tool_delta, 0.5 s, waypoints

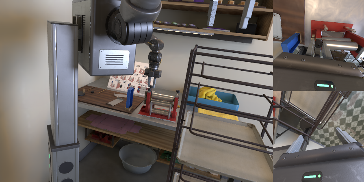R 267 -28 637, 0 100 0, 45 0 -89, 110. L 147 409 1364, 0 100 0, 92 0 -40, 24. Base. Camera 1423, 3 32 95, 99 -10 0

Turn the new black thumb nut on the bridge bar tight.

R501500500 L500500500500500633476 B500500500
